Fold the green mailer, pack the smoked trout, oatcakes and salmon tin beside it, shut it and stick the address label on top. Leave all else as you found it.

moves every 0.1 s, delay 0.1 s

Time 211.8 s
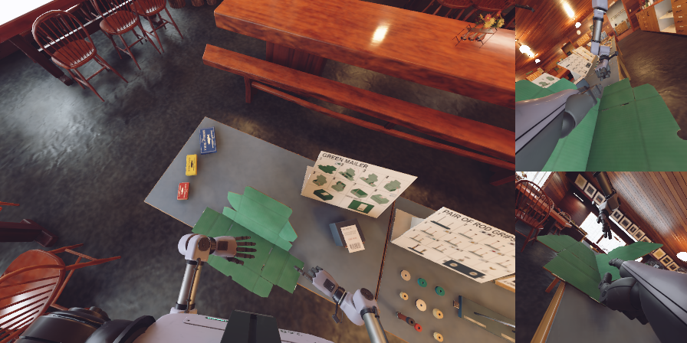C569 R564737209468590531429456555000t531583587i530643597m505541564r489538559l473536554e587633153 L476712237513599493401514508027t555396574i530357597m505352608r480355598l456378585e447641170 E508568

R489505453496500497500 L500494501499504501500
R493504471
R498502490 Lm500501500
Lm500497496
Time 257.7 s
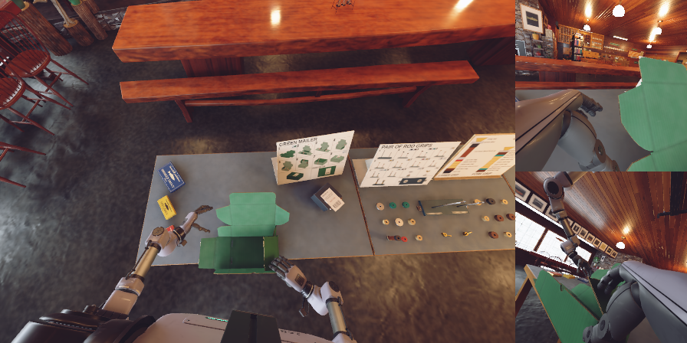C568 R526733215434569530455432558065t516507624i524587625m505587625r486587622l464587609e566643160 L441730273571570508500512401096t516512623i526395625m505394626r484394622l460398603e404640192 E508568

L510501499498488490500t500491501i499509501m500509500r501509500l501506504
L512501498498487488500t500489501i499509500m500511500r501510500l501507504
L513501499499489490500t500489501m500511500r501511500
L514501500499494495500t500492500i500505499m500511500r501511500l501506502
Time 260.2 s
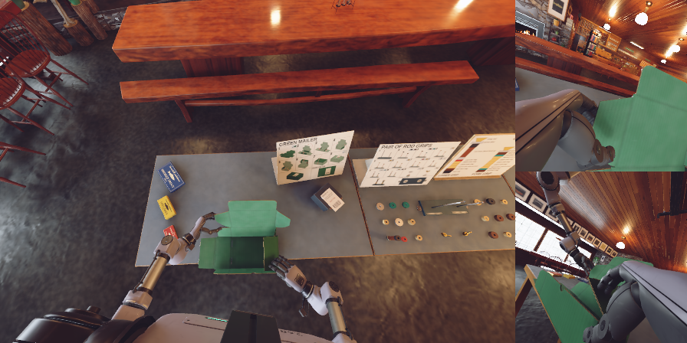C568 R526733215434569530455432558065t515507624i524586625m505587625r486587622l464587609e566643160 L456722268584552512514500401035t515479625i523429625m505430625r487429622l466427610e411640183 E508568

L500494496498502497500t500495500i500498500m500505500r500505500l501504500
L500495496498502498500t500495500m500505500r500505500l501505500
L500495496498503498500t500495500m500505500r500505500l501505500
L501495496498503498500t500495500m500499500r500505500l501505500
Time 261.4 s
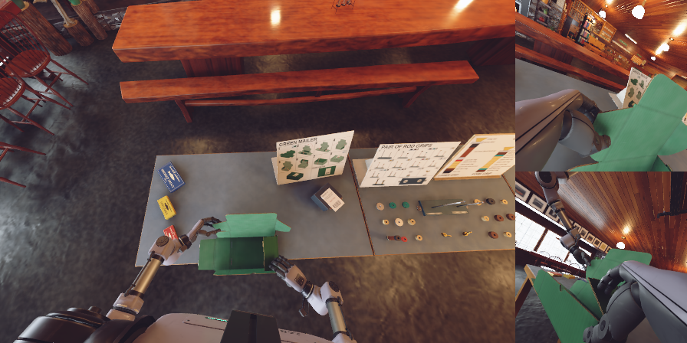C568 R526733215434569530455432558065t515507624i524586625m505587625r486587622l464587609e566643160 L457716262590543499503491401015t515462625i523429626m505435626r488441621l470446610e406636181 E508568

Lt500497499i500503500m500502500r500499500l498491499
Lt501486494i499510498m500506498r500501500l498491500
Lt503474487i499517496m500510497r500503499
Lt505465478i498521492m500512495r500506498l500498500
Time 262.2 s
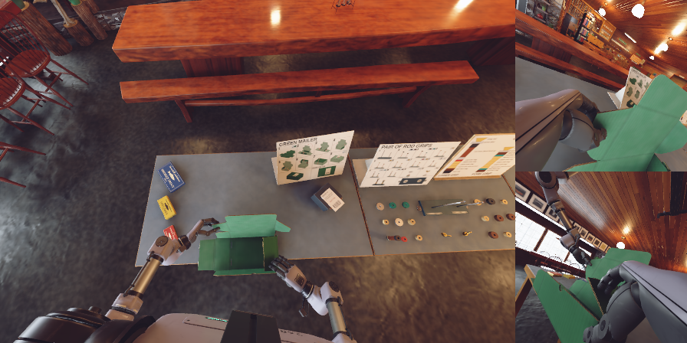C568 R526733215434569530455432558065t515507624i524587626m505587625r486587622l464587609e566643160 L457715261590543498502490401000t515450621i522437624m505439625r488441621l469440609e405636181 E508568

hold
hold
L500500497502501500500
Ri500499499 L501498489506503500500
L501497483509505500500
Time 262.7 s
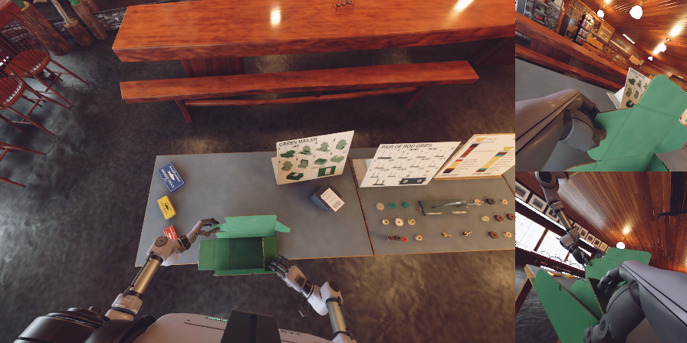C568 R526733215434569530455432558065t515507624i524586626m505587625r486587622l464587609e566643160 L457715260590543498501493400000t515450621i522437624m505439625r488441621l469440609e405636181 E508568

L501498481511505500500
L501499481512505500500
Ri500499500 L501500480511506499500
L501501480511506499500
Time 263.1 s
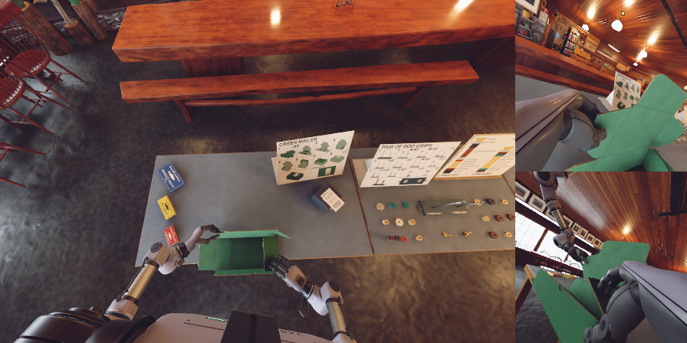C568 R526733215434569530455432558065t515507624i524587625m505587625r486587622l464587609e566643160 L457714252590544499494510401000t515450621i522437624m505439625r488441621l469440609e404635180 E508568

L501502481511506499500
L501502484509505498500
L501502492
L501501498
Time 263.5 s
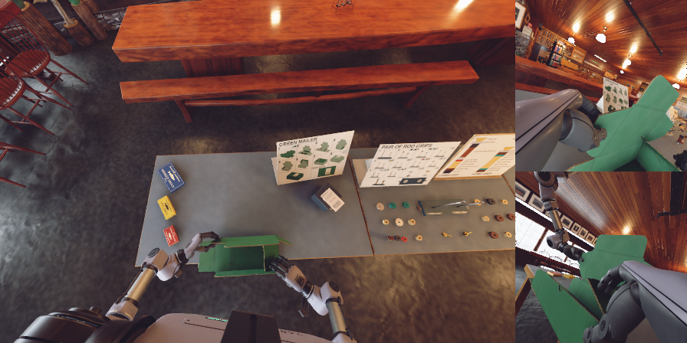C568 R526733215434569530455432558065t515506624i524586625m505587625r486587622l464587609e566643160 L457715245591542499487525404000t515450621i522437624m505439625r488442621l469440609e404635180 E508568

Ri500500501
hold
R499501501499499499500t500501500
R498501504496497496500 Lt506472482r500504499
R496502507494495494500
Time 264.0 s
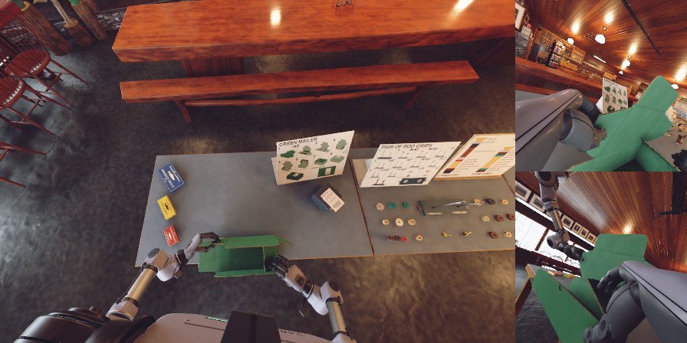C568 R526734216435570528454433558065t515506624i524586626m505587625r486587622l464587609e566643160 L457715245591542499487525404000t515450621i522437624m505439625r488442621l469440609e405635180 E508568

R496502508493494493500t500502500i500501500
R497502508494495494500
R498501505497497496500
hold
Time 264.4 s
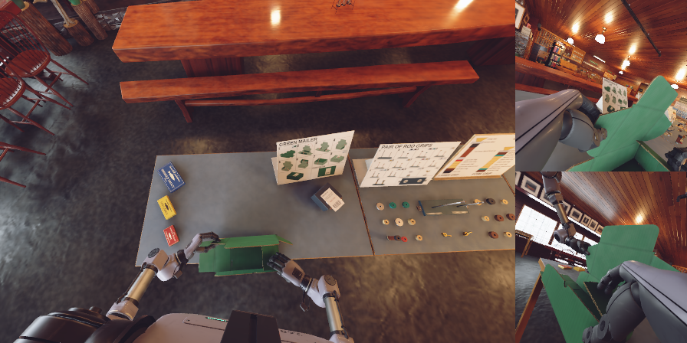C568 R525735218439578517444443560066t516506624i524587626m505587625r486587622l464587609e563643158 L457715245591542499487525404000t516451621i522437624m505439625r488442621l469440609e405635180 E508568

Rt499503500m500499501
hold
R499501501499499499500
R497503504497498495500t499504500
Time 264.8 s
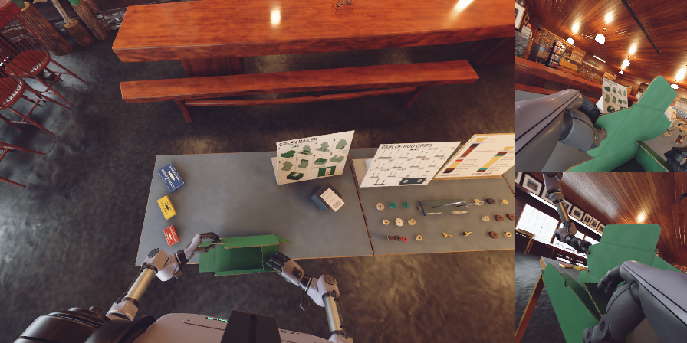C569 R524735218440578516443444560066t515506624i524587626m505587625r486587622l464587609e562642158 L457715245591542499487525404000t516451621i522437624m505439625r488442621l469440609e405635180 E508568

R495505505495498492500
R495505504495499491500 Lr500503499
R496505503495500491500
R497505503494500490500
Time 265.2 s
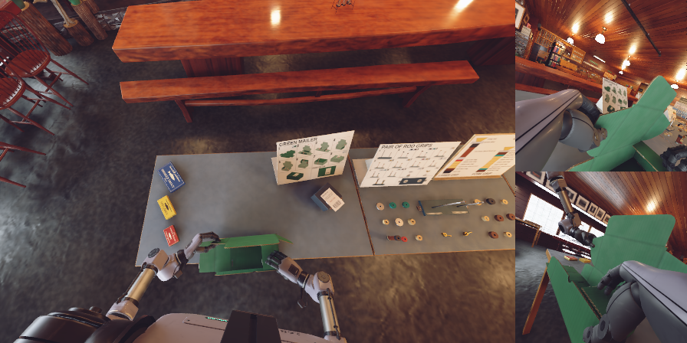C569 R523736219449585510436455562064t515507624i524587626m505586626r486587622l464587609e558642156 L457715245591542499487525404000t516451621i522437624m505439625r488442621l469440609e405635180 E508568

R497505503495500491500m500501500
hold
hold
hold
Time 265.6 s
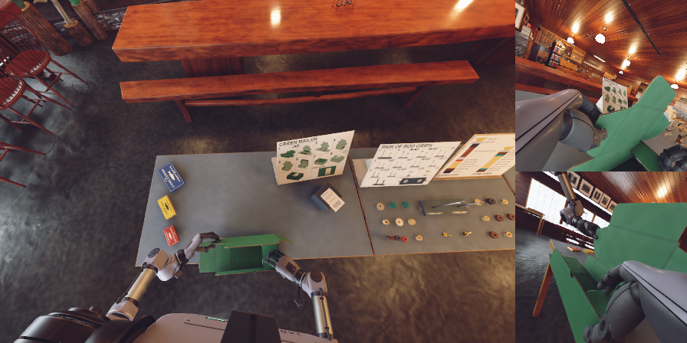C568 R523738220457590505432464564064t515508624i524587626m505587626r486588622l464587609e552641155 L457715245591542499487525404000t516451621i522437624m505439625r488442621l469440609e405635180 E508568

Rt499501501
R502501499499500499500t498498501i500502500m500503500r500502500l499503499
R505503496498498497500t498494501i500505500m500505500r500505500l499505499
R508504495498495494500t499493500r500506500
R508504498499493493500
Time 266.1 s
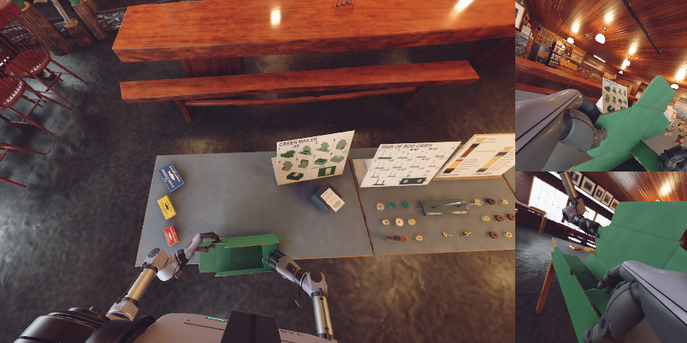C568 R524739219460592503430467563071t514504625i524590626m505590626r485593621l463591608e552641154 L457715245591542498487525404000t516451621i522437624m505439625r488442621l469440609e405635180 E508568

R507503502500490492500t501498499
R506502504502486492500t501500499r500497501
R504502504502486494500
Rr500496501
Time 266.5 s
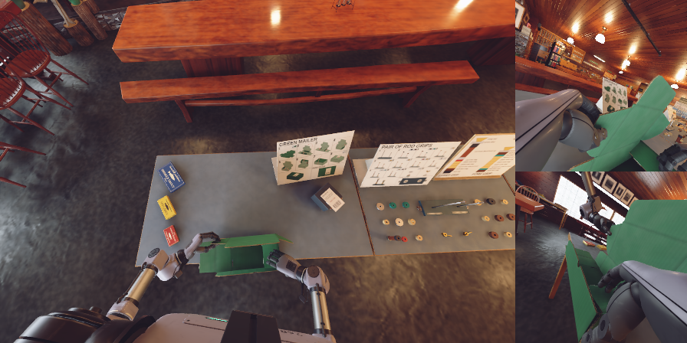C568 R527740220470595499417474549076t515501624i525592626m505592626r485596621l462592608e550642156 L457715245591542498487525404000t516451621i522437624m505439625r488442621l469440609e405635180 E508568

R501501500500498498500r500496501
Rr500496500
Rr500495500
R500501499499500500500r501494500
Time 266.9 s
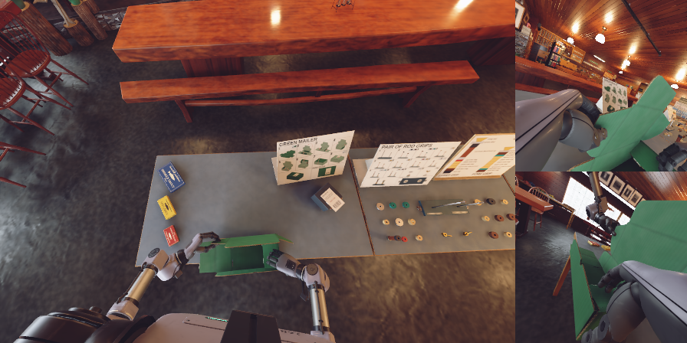C568 R528740220472596499414476546076t515501624i525592626m505592626r485595622l462592608e550642158 L457715245591542498487525404000t516451621i522437624m505439625r488442621l469440609e405635180 E508568

R500501500499499500500t500503500m500498499r500499500l501494501
R500502502501494499500t500506500i500497499m500495499l502491501 L501501499500500500500
R499503503503490498500m500495500r500501500
R499503504503488498500t500506500i500497499m500500501l500499500
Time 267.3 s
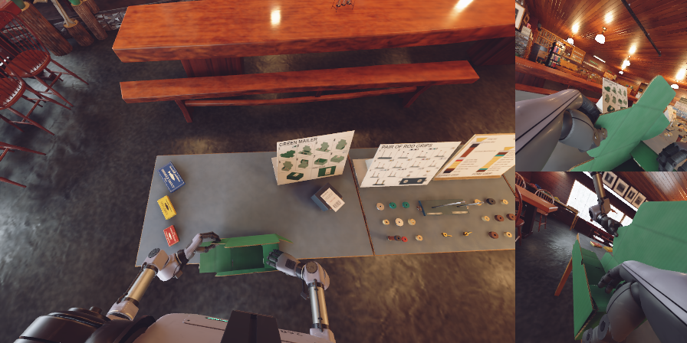C568 R527740221473596499412476540070t515505624i524590625m505590625r485594621l464585609e549643159 L457715245591542499487525404000t516451621i522437624m505439625r488442621l469440609e405635180 E508568

R499503504503487498500t500505500i500495500m500502501 Lt505472483m500512495
R499504505503486499500t500505500i499493500
R498505506503486500500t500505501
R497505506502486501500t500504500i499494500
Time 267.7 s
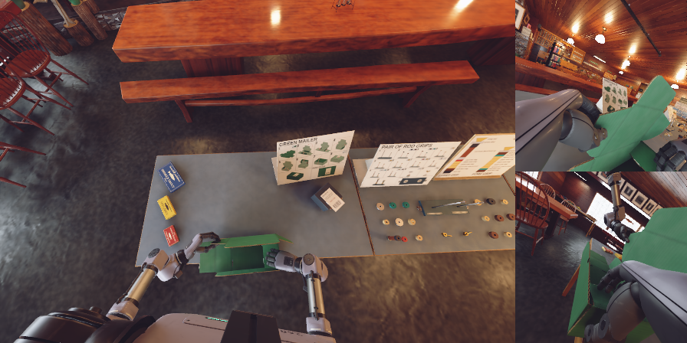C568 R527741223475597499405475520062t515511624i524584625m505592625r485595621l464586609e548646164 L457715245591542499487525404000t516451621i522437624m505440625r488442621l469440609e405635180 E508568

R497505506502487501500t500504500i500500501
R498506505503491498500t500498500i500500501r500499500l500499501
R500508502503494496500t500506500i500496500m500498500r500498500l500498501
R501508500503496495500t500505500
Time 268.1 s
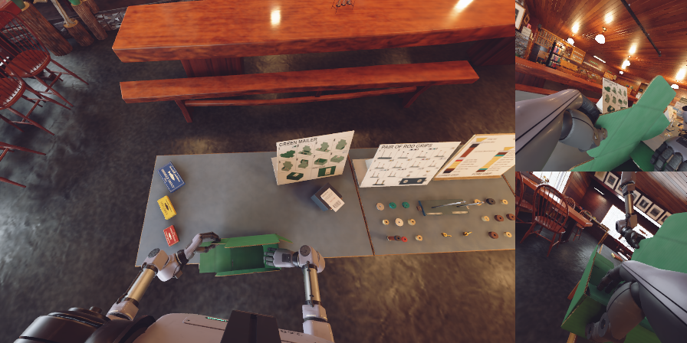C568 R526744225476597499403476503060t515512625i524584626m505591626r485595621l464586609e547648172 L457715245591542499487525404000t516451622i522437624m505440625r488442621l469440609e405635180 E508568

R502508500504496494500l500501500
R502508500504496494500t500505500i500495500m500498500r500498500l500501500
R502508501504497494500t500505499i500495500m500497500
R502507501504497494500l500501500
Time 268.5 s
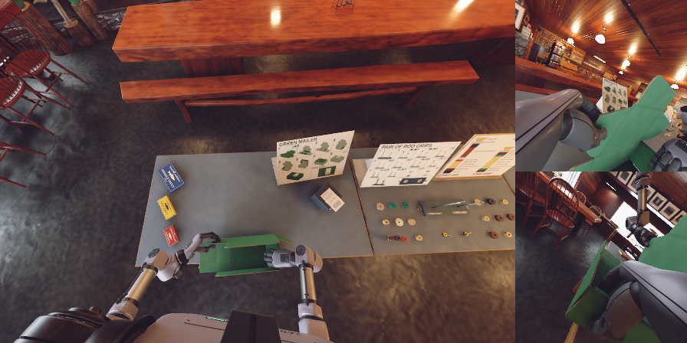C568 R527747225483599503401484496051t515518625i523579625m505589626r485593621l464586610e544648173 L457715245591542499487525404000t516451622i522437624m505440625r488442621l469440609e405635180 E508568

R502506501503497495500t500504499i500495500m500497500r500498500
R503505501502498497500t500503500i500495500m500497500
R504503500t500503500
R505501500t500504500i500496500m500497500r500498500
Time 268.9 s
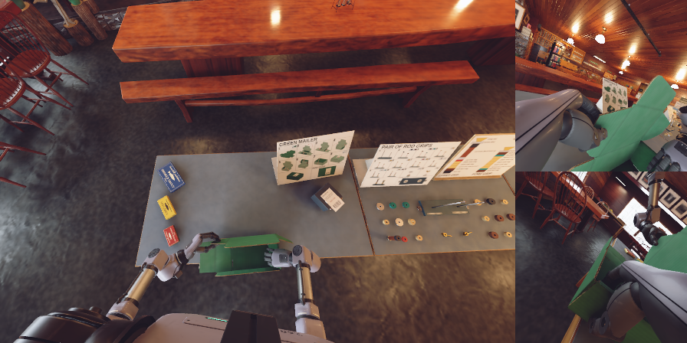C568 R528749226489599506401489492043t515522624i523576625m505585626r485591621l464587610e542648173 L457715245591542499487525404000t516451622i522437624m505440625r488442621l469440609e405635180 E508568

R504500500i500495499m500497499
R504500500t500504499i500494499m500497499
R504500500t500505499i499493499m500497499r500498500
Rt501506499i499493499
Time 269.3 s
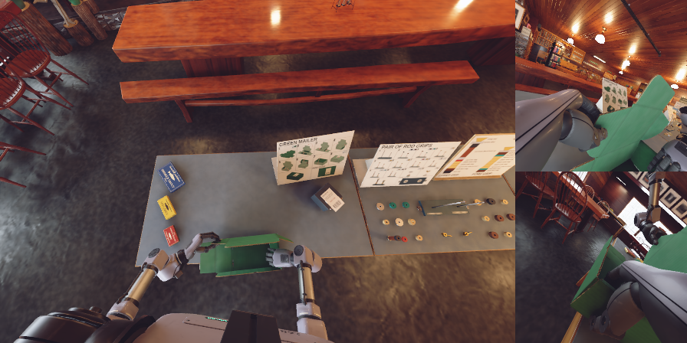C568 R529749226489599507401489493037t515526623i523574625m505582625r485589621l464587610e543648173 L458715245591542499487525404000t516451622i522437624m505440625r488442621l469440609e405635180 E508568

Rt501506499i499493499m500497500r500498500
Rt501507499i499493499m500497500r500498500 L500500500500500500500
Rt501508498i499493499m500497500r500498500
Rt501509498i499492499m500497500r500497500
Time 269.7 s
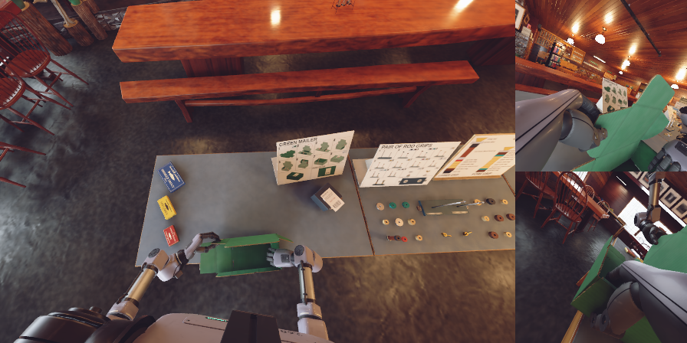C568 R530749226489599507401490493030t516529623i523570625m505578625r486587621l464587610e544648173 L458715245591542499487525404000t516451622i522437624m505440625r488442621l469440609e405635180 E508568

Rt500511498i499492499m500497500
Rt500512497i499492498m500497500r500497500
Rt501513497i499490498m500497500r500497500
Rt501515495i499489497m500496499
Rt501516495i499488497r500497500
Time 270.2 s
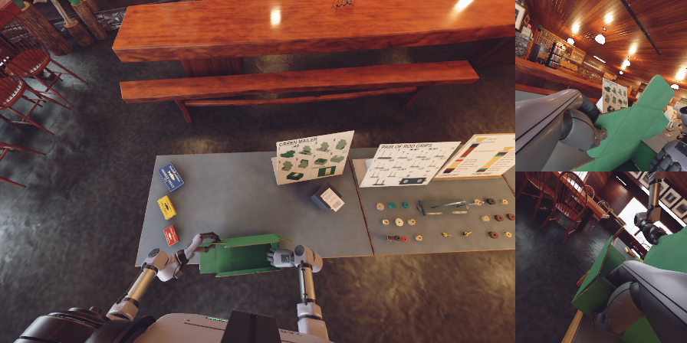C568 R530749226489599506401489493026t515530623i522569625m505574624r486583621l464587610e544648173 L457715245591542499487525404000t516451622i522437624m505440625r488442621l469440609e405635180 E508568

Rt501517495i499487497m500497500r500497500 Lt504473483m500512494r500502499
Rt502518494i499486497m500498500r500497500
Rt502519493r500497500
Rt502521493i499484496m500497500r500497500 Lr500503499
Rt502522492i499483495m500497499r500497500 L501501499
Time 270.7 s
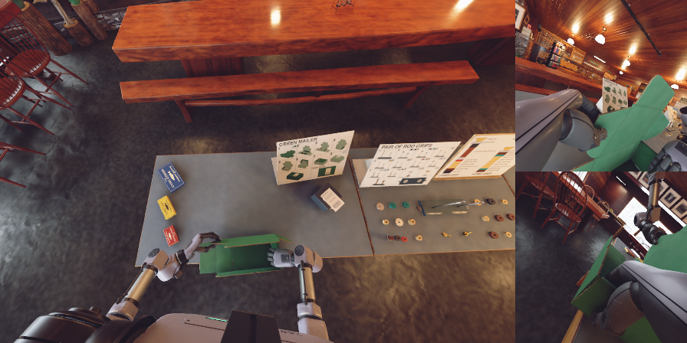C568 R530749226489599506401489493023t515531623i522569626m505571624r486579621l464587610e544648173 L457714245591542499487525404000t516451622i522437624m505440624r488442621l469440609e405635180 E508568

R501500501t502523491r500497500l500499500 L501501499499501500500
Rt502525490i499482494m500497499r500497500 L500501499499502500500
Rt503526490r500496500
hold
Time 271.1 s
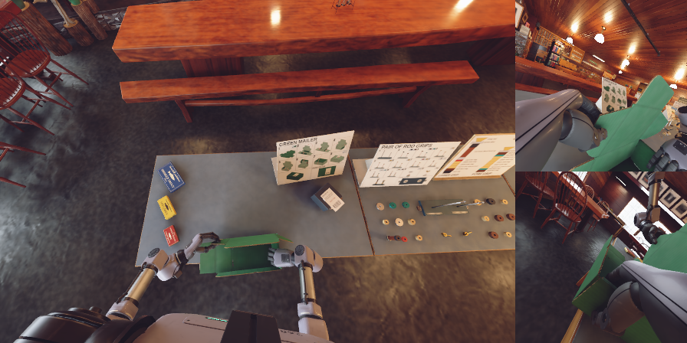C568 R530749226489599506401489493021t515532623i522568626m505569624r487575621l464586610e544648173 L457715244591542498486525404000t516451622i522437624m505440624r488442621l469440609e405635180 E508568

Rt504527489i498481494m500496499r500496500l500499500
Rt504528488i498480494r500496499
hold
Rt504530487i498478493m500495499r500496499l500499500
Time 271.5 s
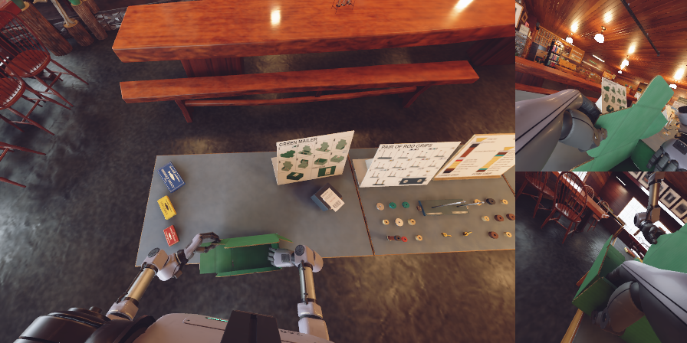C568 R530749226489599506401489493021t515533623i522568626m505569624r487570621l464585610e544648173 L457715244591542498486525404000t516451622i522437624m505440624r488442621l469440609e405635180 E508568

Rt504531486i498477492
Rt504533485m500494499
hold
Rt505534483i498477491m500495498r500498500l500499500
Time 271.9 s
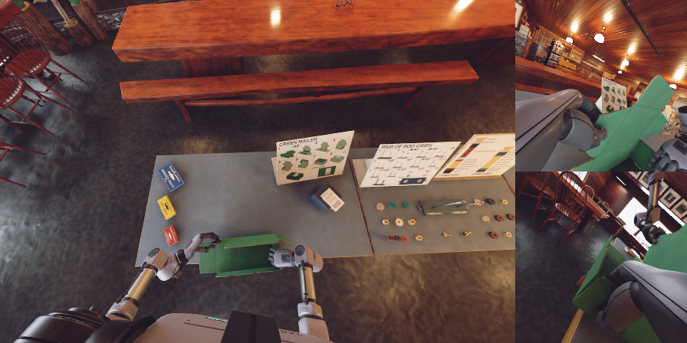C568 R530749226489599506401489493018t515534623i522566625m505567624r487568620l464584610e544648173 L457715244591542498486525404000t516451622i522437624m505440624r488442621l469440609e405635180 E508568

Rt505535482i498476491m500494498r500498500
hold
Rr500497500l500499500
Rt505533482i498478491m500496499
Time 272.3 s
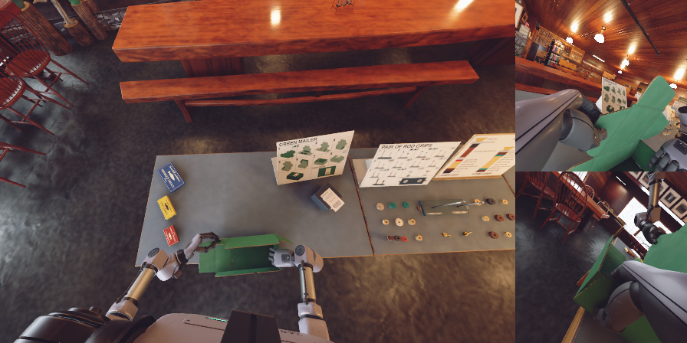C568 R531749226489599506401489493011t515537622i522562625m505564623r488565620l465582610e544648173 L457715244591542498486525404000t516451622i522437624m505440624r488442621l469440609e404635180 E508568

hold
Rr500497500 L502501500
hold
hold
hold
Rt505534482i498479492m500497500r500497499l500499500
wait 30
Rt504533482m500498499r500496499
hold
hold
hold
hold
hold
hold
hold
R499500501500500504500
R500500501499500507500
R501500501499500509500
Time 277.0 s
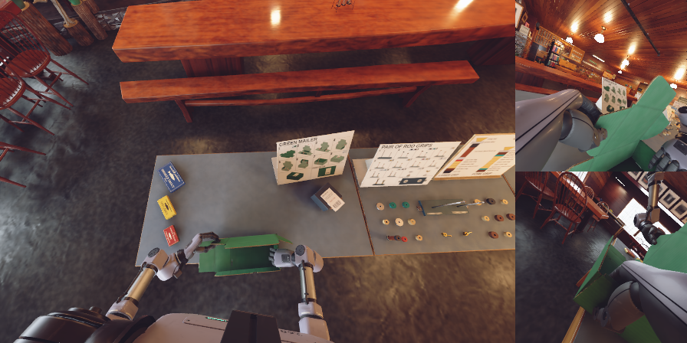C569 R530750226487599506401487493010t515537623i522562625m505563623r488563621l465581610e545649174 L457715244591542498486525404000t516451622i522437624m505440624r488442621l469440609e405635180 E508568

R500500500499500510500
R501500501500500509500
R500499501500500507500t505532483r500494498
hold
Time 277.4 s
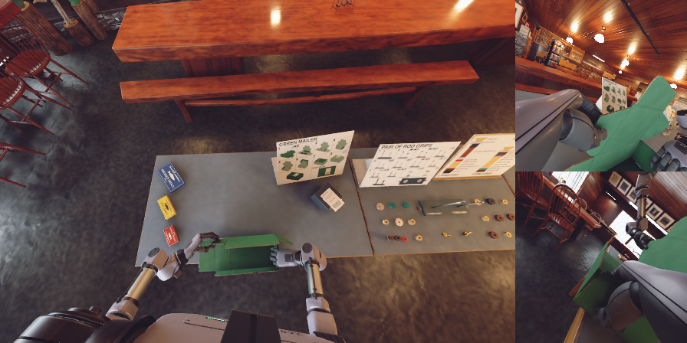C568 R531750226474597505404475493010t514538622i522562625m505564624r488564621l465581610e552650177 L457715244591542498486525404000t516451622i522437624m505440624r488442621l469440609e405635180 E508568

R498499501500500502500 L501501499
hold
R499499501
Rt500509499i499493500m500492501r501493500l501495500
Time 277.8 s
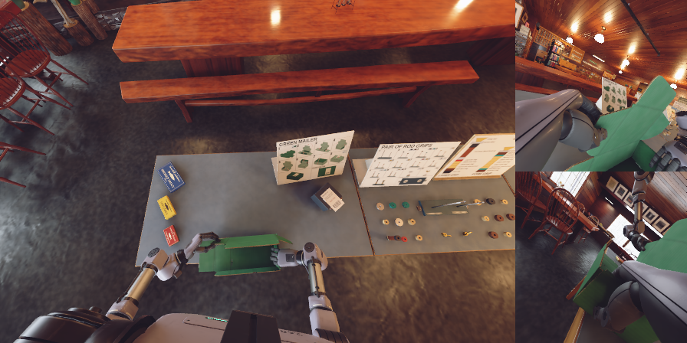C568 R531750226471596505404472493010t515538622i522563625m505564624r488564621l465581610e553650178 L457715244591542498486525404000t516451622i522437624m505440624r488442621l469440609e405635180 E508568

Rt499502503i499484494m500488496r501485494l503485500
R498499501500500501500l503485500
Rt499506500i499486494m500491495r501488494l503485499
Rt501512498m500495498r501493497l503486497
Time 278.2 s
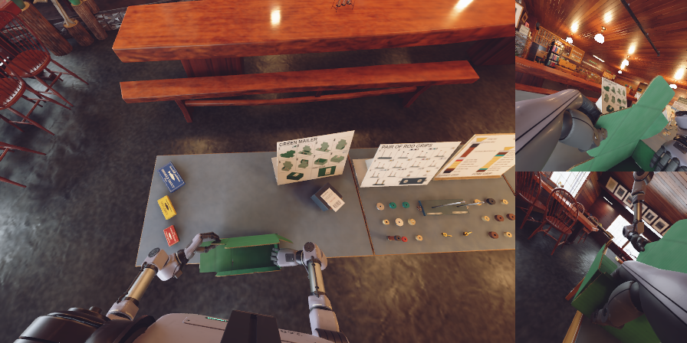C568 R530750226471596505405471493012t513530627i521556624m505558623r488558620l468567610e553650178 L457715244591542498486525404000t516451622i522437624m505440624r488442621l469440609e405635180 E508568

R502500499t501512499i499490497l503486497
Rt501511499i499489496l503486496
Rm500497499r501493497l503487495
hold
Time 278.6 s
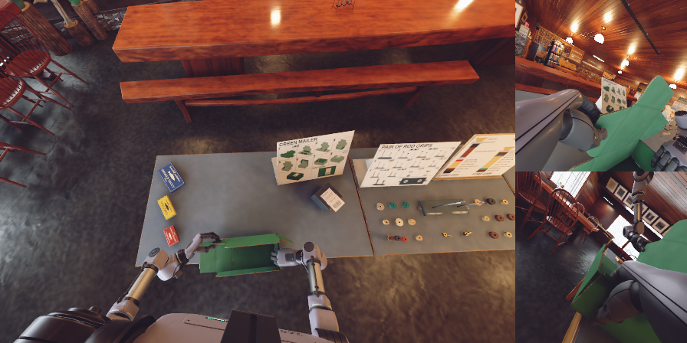C568 R530749226471596505405471492012t512528628i521554624m505556623r488556619l470558608e553650179 L458715244591542498486525404000t516451622i522437624m505440624r488442621l469440609e405636180 E508568

hold
Rt501507499i500496498r500498499l501495498
Rt500501500i500501500m500501500r500501500l500501501
Rt500500499
Rt500499500i500501500m500501500r500501500l500501500 Li499517493r500502500
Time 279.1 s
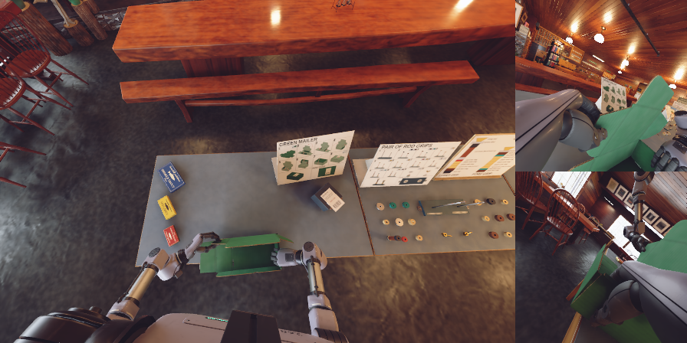C568 R530749226471596505405471492014t512526628i521555624m505557623r488557619l470558608e552650179 L458715244591542497486525404000t516451622i522437624m505440624r488442621l469440609e405636180 E508568

Rm500501500r500501500l500500499
Rt500499500i500501500m500502500r500501500l500501500
Rt501497499i500505500m500506500r500505500l499504500 Lm500511495r499500500
R501500499t502498498i501511501m500510502r499511501l499506501
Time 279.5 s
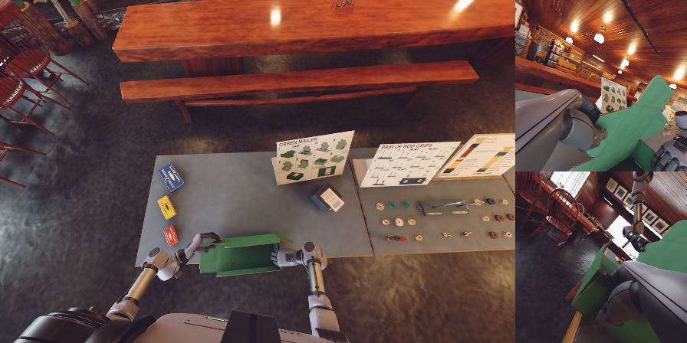C568 R530749226471595505405471492017t512526628i521557624m505559623r488559620l469561609e553650179 L458715244591542497486525404000t516451622i522437624m505440624r488442621l469440609e405636180 E508568

Rt502497498i501515501m500513502r499514501l497513500
Rt502497498i501513501m500513502r499513501l497513501
Rt501499498i501507500r499507501l498508500 Lr500502499
Rt501501499i500501500m500503500r500502501l500502500
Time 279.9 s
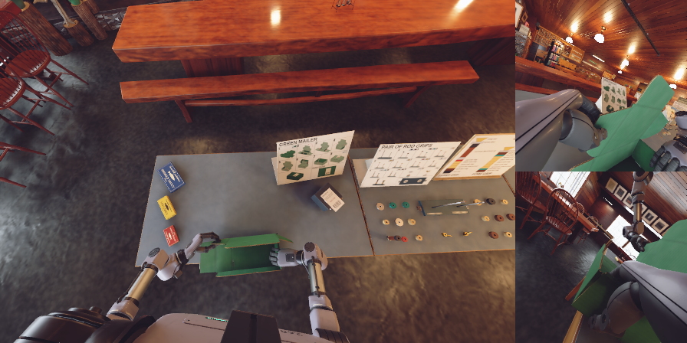C568 R530749226471595505405471493035t514522625i523572625m505573625r487574621l466574609e553650178 L458715244591542497486525404000t516451622i522437624m505440624r488441622l469440609e405635180 E508568

R500500500497499499500i500498500m500499500r500499501l500498500
R498499500491499497500m500498500r500498500l501498500
R497498501488499496500i500497500m500497500r500497500l501497500 L500501500500500501500
R497498501487498496500r500497500l501497500 Lr500503499
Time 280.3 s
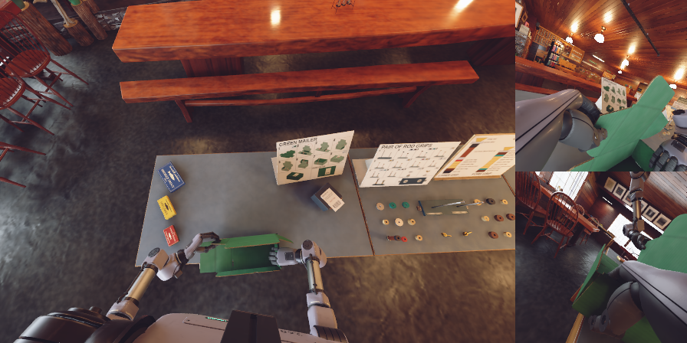C568 R530749226473596496404473494033t515524625i523571625m505574625r487574622l466573609e552651180 L458715244591542498486525404000t516451622i522437624m505440624r488442621l469440609e405635180 E508568

R498499500486498496500m500497500r500497500
R497499500486498496500m500497500r500498500
R497500500490498497500
R499503501r500499500
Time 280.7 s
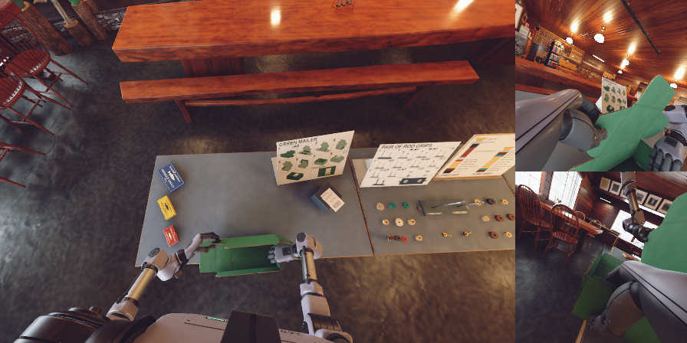C568 R529749225479595477403477496031t515524625i522569625m505570625r487570622l467570609e548652187 L458715244591542498486525404000t516451622i522437624m505440624r488442621l469440609e405635180 E508568

R500505500
R500505500t500501500
R500504499
R500502499
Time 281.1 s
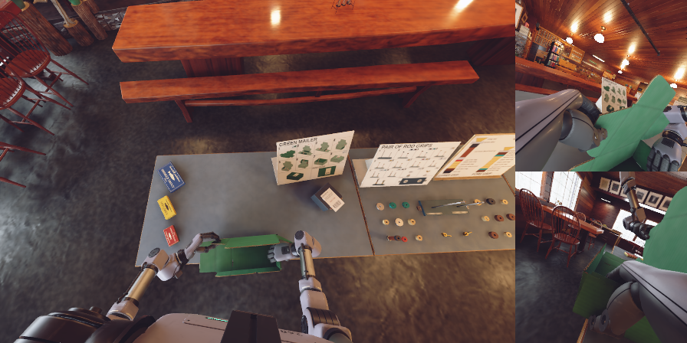C568 R529751225480595475403478496030t515524625i522569625m505569625r487570622l467570609e548652190 L458715244591542498486525404000t516451622i522437624m505440624r488442621l469440609e405635180 E508568

hold
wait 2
R499500500499500500500
R499501500
hold
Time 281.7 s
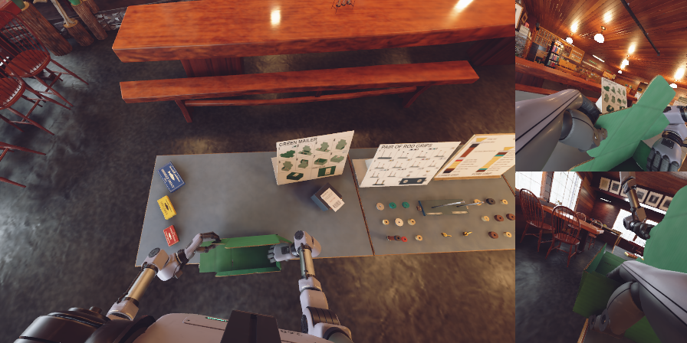C568 R529751225480595474403478496030t515524625i522569625m505569625r487570622l467570609e548652191 L458715244591542498486525404000t516451622i522437624m505440624r488442621l469440609e405635180 E508568

hold
R498499499506500495500i500499500m500499500r500498500l500498500
R497499498512500491500i500496500m500495500r500495500l501495500
R497499496515500489500
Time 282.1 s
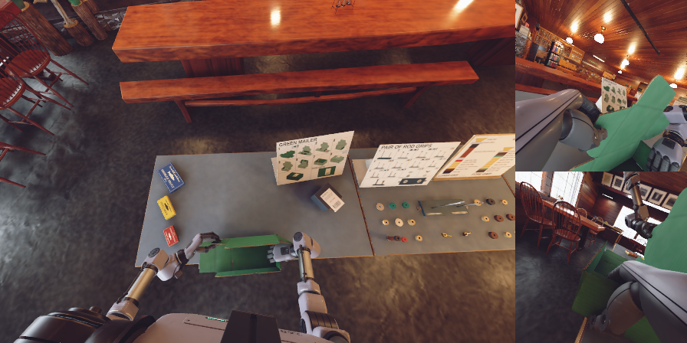C568 R529751226482596478402481495030t515524625i522569625m505569625r487569622l467570609e547652188 L458715245591542498486525404000t516451622i522437624m505440624r488442621l469440609e405635180 E508568

R499498498515500488500i500496500m500495500r500495500l501495500
R500498498515500489500i500496500m500495500r500495500l501495500
R501498498513499490500i500496500m500495500r500495500l501495500
R503499498508499493500i500496500m500495500r500495500l501495500
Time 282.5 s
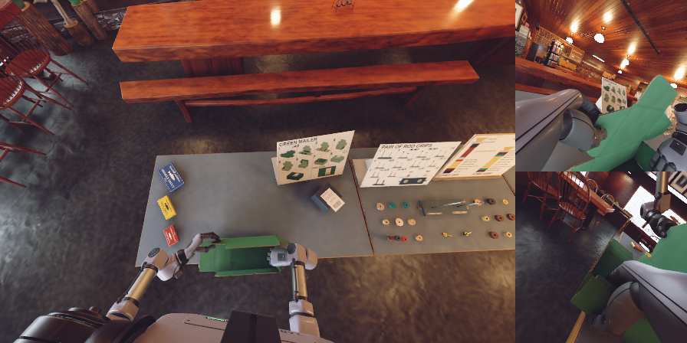C568 R529750225500600502400501493023t515524625i522564625m505562625r488562622l469563609e538648175 L458715244591542498486525404000t516451622i522437624m505440624r488442621l469440609e405635180 E508568

R503500500503500498500i500496500m500495500r500495500l501495500
R503500501i500495500m500498500r500495500l501495500
R503500500i500495500m500500499r500499500l501495500
R503500499t500503500i500499500m500499500r500498499
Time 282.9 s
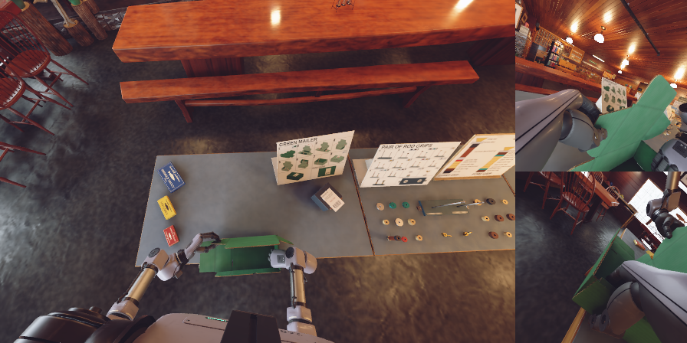C568 R530750225504600507400504493019t515525625i522559626m505559626r488558622l470557609e536646171 L458715244591542498486525404000t516451622i522437624m505440624r488442621l469440609e405635180 E508568

Rt501513497i500495498m500496498r500497499
Rt502526492i499488495m500492497r500496498l500498499
Rt504536484i498481492m500488495r500494498l500497499
Rt504536483i498480491m500488495r501494497l500497499
